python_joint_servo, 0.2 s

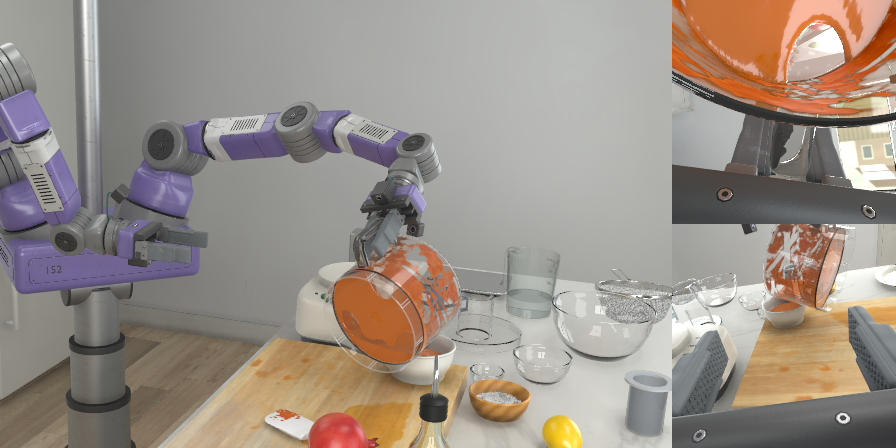R joints -3 49 4 139 137 75 -20, 425 70 254, 60 79 -5, 80 -61 0, 94. L joints 32 62 36 35 6 67 -102, 688 284 303, 48 -69 -54, 88 39 29, 19. Torso joints 394. Camera 1905 -461 696, -85 47 -24, 48 88 4
right.servo_j([-0.046, 0.850, 0.066, 2.426, 2.396, 1.306, -0.354])
right.gripper.move(0.094)
left.servo_j([0.563, 1.084, 0.621, 0.605, 0.105, 1.177, -1.778])
left.gripper.move(0.019)
torso.move(0.394)

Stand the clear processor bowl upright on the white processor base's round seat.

right.servo_j([-0.045, 0.849, 0.065, 2.429, 2.394, 1.308, -0.355])
left.servo_j([0.459, 1.096, 0.537, 0.533, 0.015, 1.237, -1.735])
left.gripper.move(0.000)
